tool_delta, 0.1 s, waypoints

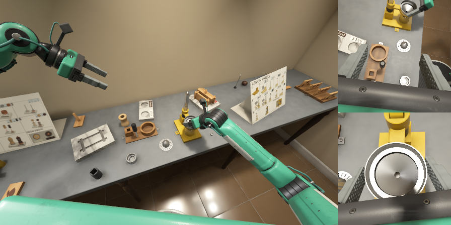R 133 565 479, -32 75 58, 87 0 49, 91. L -245 254 417, 68 69 24, 34 -1 -94, 81. Base. Camera 701, 0 72 70, 100 0 0

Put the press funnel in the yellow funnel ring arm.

R499500500500498499490 L500500500500500500500 B500501500
